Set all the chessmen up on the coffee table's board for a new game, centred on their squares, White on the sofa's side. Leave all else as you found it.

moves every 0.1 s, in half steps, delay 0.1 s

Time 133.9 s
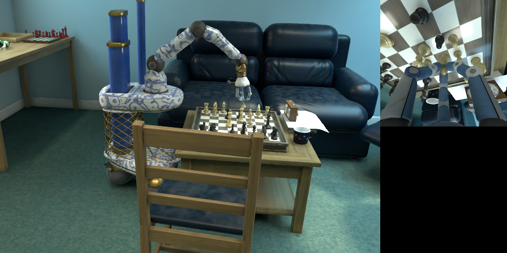C521 R585666793515599493584492553009t500488646i511507646m489506646e510558784

R441552540501504503500
R464556523
R483548511
R495528502
R498510499i492494496
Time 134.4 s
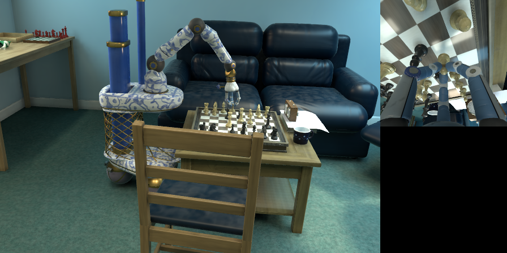C521 R572678802514599492586492551009t500488646i511507646m489506646e510557790

hold
hold
R504510501503500503500
R504520501506500506500
R502522501505500508500
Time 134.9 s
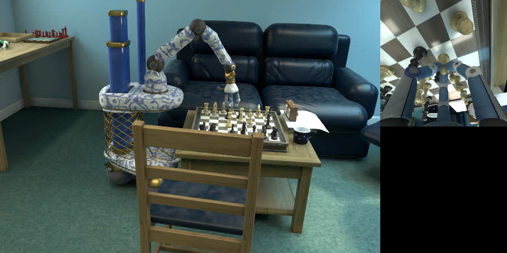C521 R572680802513599493586493551009t500488646i511506646m489506646e511558790

R502518501t500506498i494496497m507496497
R502514501t500502499i498499499m502499499
R500508500t500499500i501500500m499500500
R500504500i501501500m499501500
Rt500498500i502501500m499501500
